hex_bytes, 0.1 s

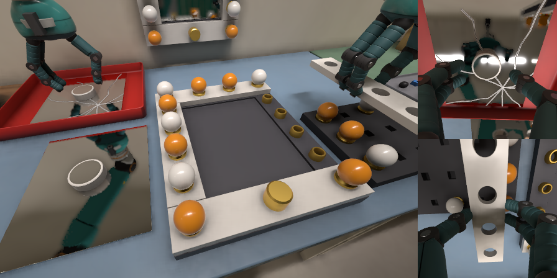R 264 143 273, 0 100 0, -96 1 -27, 41, tips 0 -28 145, 12 30 146, -12 30 146. L -297 193 375, 0 100 0, 97 0 25, 62, tips 0 40 145, 12 -39 146, -12 -39 147. Base. Head -9 46. Camera 242, 0 72 70, 100 0 0

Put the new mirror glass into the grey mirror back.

800800800800800800CA48008008008008008008008008007508277508008008007DF800800800800800800800800800800800800800800
